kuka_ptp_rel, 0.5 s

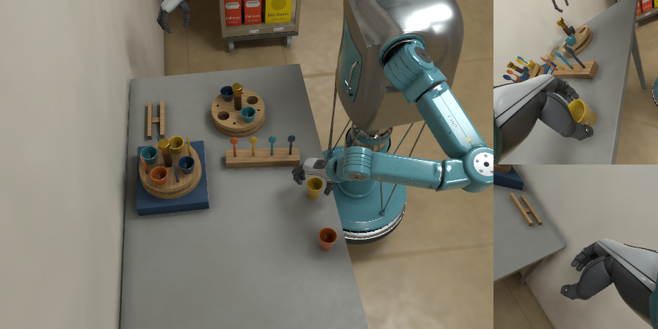R joints 88 38 -67 70 70 -65 11, 673 -255 137, -1 0 -100, 95 32 -1, 44, tips 15 17 125, 21 76 126, 5 76 125. L joints 129 119 -128 132 88 -57 -28, 320 380 47, 0 0 -100, -76 64 0, 64, tips 15 -7 125, 21 -86 125, 4 -86 125. Torso joints 275. Base. Camera 576 1094 1170, -5 -58 -81, -99 12 -2

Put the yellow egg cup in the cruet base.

R: GRIP(44.6)
L: GRIP(40.0)
L: SET_thumb({thumb_x 0.0, thumb_y -11.9, thumb_z 0.0})
L: SET_index({index_x 0.0, index_y 14.4, index_z 0.0})
L: SET_middle({middle_x 0.0, middle_y 13.1, middle_z 0.0})
